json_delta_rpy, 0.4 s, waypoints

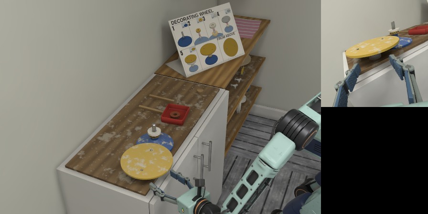R 379 552 34, 99 -8 -12, -8 -100 1, 82. Camera -348 1213 1018, 61 -55 -56, -69 -72 -4

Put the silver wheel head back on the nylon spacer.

{"arm": {"position": {"x": 90.2, "y": -7.5, "z": -4.4}, "rotation": {"roll": 0.0, "pitch": 0.1, "yaw": -0.1}, "grip": 0.57}}
